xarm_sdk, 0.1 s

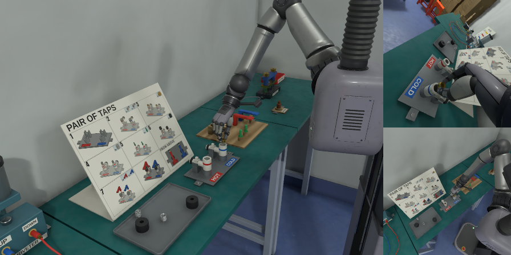R 390 -166 96, 2 3 -100, 48 88 3, 5, tips 13 27 104, 13 53 106, 5 37 56, -8 35 50. Base. Camera 228 861 639, 23 -87 -43, -97 -25 -3
arm.set_servo_cartesian([390.5, -165.6, 95.8, 178.1, 0.4, 151.2])
arm.set_gripper_position(57)
arm.move_thumb(13.1, 26.8, 104.4)
arm.move_index(12.8, 52.6, 105.5)
arm.move_middle(5.5, 37.0, 55.7)
arm.move_ring(-8.2, 35.1, 49.9)
base.move(0.0, 0.0, 0.0)

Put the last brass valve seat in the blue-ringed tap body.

arm.set_servo_cartesian([390.6, -166.1, 94.0, 178.1, 0.4, 151.2])
arm.set_gripper_position(0)
arm.move_thumb(13.9, 33.7, 102.6)
arm.move_index(13.7, 45.7, 103.7)
arm.move_middle(5.4, 36.9, 56.3)
arm.move_ring(-8.2, 35.1, 49.8)
base.move(-0.1, -0.1, 0.0)
